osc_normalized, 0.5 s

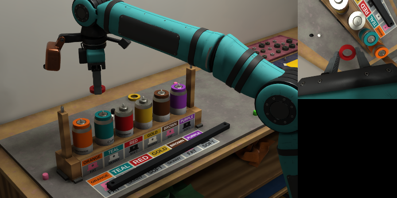R 793 6 203, 0 0 -100, -67 74 0, 44. Base. Camera 29 897 738, 49 -75 -44, -84 -55 -1

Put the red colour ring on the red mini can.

[-0.360, -0.060, -0.044, 0.000, 0.000, 0.000, 0.38, 0.000, 0.000, 0.000]
